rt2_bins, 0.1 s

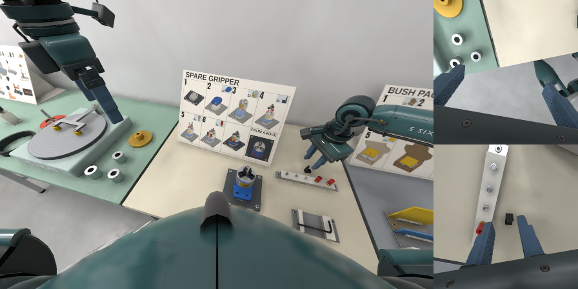R 402 -331 929, 1 0 -100, 98 22 1, 32. L 370 239 1174, 0 2 -100, -65 -76 -1, 110. Base. Head 0 48. Camera 108 0 1342, 67 0 -74, 0 -100 0

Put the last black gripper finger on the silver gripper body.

0 129 123 125 128 128 111 180 128 128 128 128 128 128 0 128 128 128 128 128
